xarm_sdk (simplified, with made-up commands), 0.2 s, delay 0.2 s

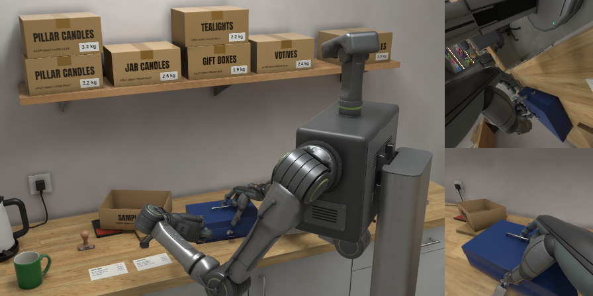R 578 -237 92, 46 34 -82, 79 -59 20, 63, tips 17 0 149, 19 107 149, 8 54 75, -12 51 67, -26 50 60. L 583 8 143, 36 -88 -30, 90 24 36, 76, tips 18 -9 148, 28 -103 149, 8 -103 149, -12 -48 78, -26 -46 71. Camera -350 1379 1029, 48 -81 -34, -86 -50 -1
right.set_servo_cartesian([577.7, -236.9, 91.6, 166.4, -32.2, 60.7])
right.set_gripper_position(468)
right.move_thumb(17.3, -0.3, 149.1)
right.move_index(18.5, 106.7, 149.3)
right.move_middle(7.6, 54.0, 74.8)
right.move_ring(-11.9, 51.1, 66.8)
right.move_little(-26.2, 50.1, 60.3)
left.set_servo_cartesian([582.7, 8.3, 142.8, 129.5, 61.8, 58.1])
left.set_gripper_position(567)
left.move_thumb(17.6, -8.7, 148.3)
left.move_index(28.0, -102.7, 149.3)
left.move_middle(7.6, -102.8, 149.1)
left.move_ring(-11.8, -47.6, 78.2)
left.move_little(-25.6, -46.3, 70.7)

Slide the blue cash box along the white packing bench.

right.set_servo_cartesian([577.2, -237.0, 90.6, 167.0, -32.4, 60.4])
right.set_gripper_position(356)
right.move_thumb(20.0, 34.1, 149.0)
right.move_index(20.4, 69.3, 145.2)
right.move_middle(7.6, 53.6, 75.0)
right.move_ring(-12.3, 50.5, 67.0)
right.move_little(-25.8, 50.2, 60.2)
left.set_servo_cartesian([605.8, -73.6, 73.5, 173.2, 62.6, 104.4])
left.set_gripper_position(566)
left.move_thumb(17.7, -8.3, 148.3)
left.move_index(28.5, -102.8, 149.4)
left.move_middle(7.6, -102.5, 149.1)
left.move_ring(-11.8, -47.6, 77.9)
left.move_little(-25.0, -46.3, 71.2)
